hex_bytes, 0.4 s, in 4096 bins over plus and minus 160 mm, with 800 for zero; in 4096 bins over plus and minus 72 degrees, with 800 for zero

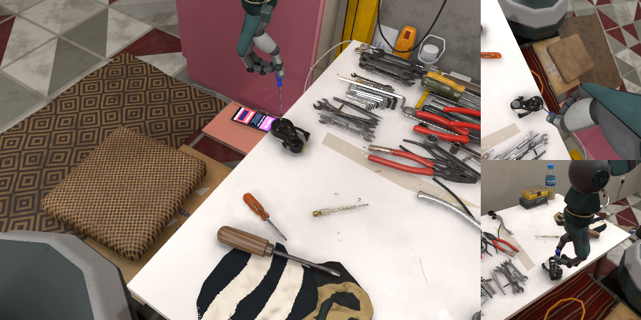R 76 536 690, 66 75 -8, -72 66 24, 0, tips 29 42 123, 18 60 107, 4 48 121. Camera 1086, 0 76 64, 100 0 0

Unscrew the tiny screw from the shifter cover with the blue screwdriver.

87775F85782DA62C0EFFF800800800800800800800800800
